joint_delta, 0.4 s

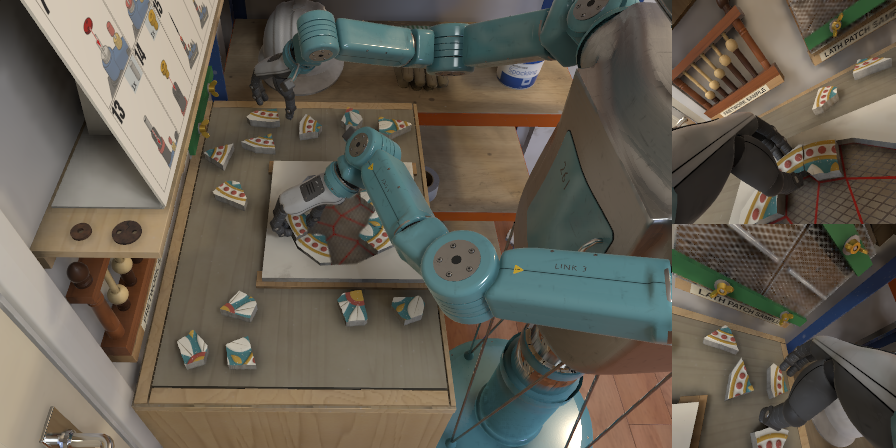R joints 46 39 -27 89 18 -91 55, 576 -395 101, 0 0 -100, 77 -64 0, 61, tips 15 10 124, 21 85 125, 4 86 125. L joints 70 -16 -90 59 23 -82 101, 529 -134 43, 12 -11 -99, -95 -30 -8, 30, tips 15 -23 125, 21 -69 126, 4 -67 125. Torso joints 362. Base. Camera 486 497 842, -3 -62 -79, -100 3 1

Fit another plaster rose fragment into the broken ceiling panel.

R560494521452452407569494t500502500i500497500m500497500 L517513516538511474484513t500508500i500491500m500490500 B500500500
